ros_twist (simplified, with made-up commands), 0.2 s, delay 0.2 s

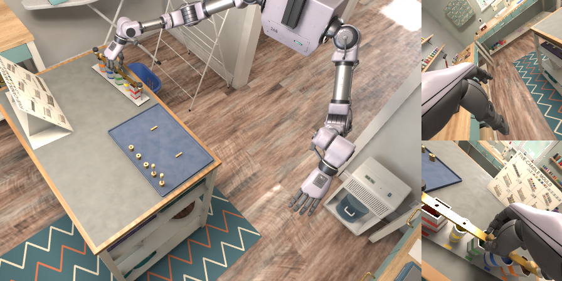R 493 -684 119, -2 0 -100, 100 -6 -2, 18, tips 15 30 124, 22 63 125, 5 62 125, -12 42 57, -28 39 51. L 592 425 293, 0 0 -100, -100 0 0, 96, tips 15 12 123, 26 -105 124, 5 -106 125, -16 -106 122, -40 -102 103. Base. Camera 1225 400 1292, -49 -30 -82, -62 78 9

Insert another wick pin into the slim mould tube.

right_twist: {linear: {x: 0.000, y: -0.001, z: 0.072}, angular: {x: 0.00, y: 0.00, z: 0.00}}
right_gripper: {position: 0.025}
right_thumb: {thumb_x: 0.000, thumb_y: 0.000, thumb_z: 0.000}
right_index: {index_x: 0.000, index_y: 0.000, index_z: 0.000}
right_middle: {middle_x: 0.000, middle_y: 0.000, middle_z: 0.000}
right_ring: {ring_x: 0.001, ring_y: -0.006, ring_z: 0.015}
right_little: {little_x: 0.001, little_y: -0.004, little_z: 0.016}
left_twist: {linear: {x: 0.000, y: 0.000, z: 0.000}, angular: {x: 0.00, y: 0.00, z: 0.00}}
left_gripper: {position: 0.096}
left_thumb: {thumb_x: 0.000, thumb_y: 0.000, thumb_z: 0.000}
left_index: {index_x: 0.000, index_y: 0.000, index_z: 0.000}
left_middle: {middle_x: 0.000, middle_y: 0.000, middle_z: 0.000}
left_ring: {ring_x: 0.000, ring_y: 0.000, ring_z: 0.000}
left_little: {little_x: 0.000, little_y: 0.000, little_z: 0.000}
cmd_vel: {linear: {x: 0.000, y: 0.000}, angular: {z: 0.00}}
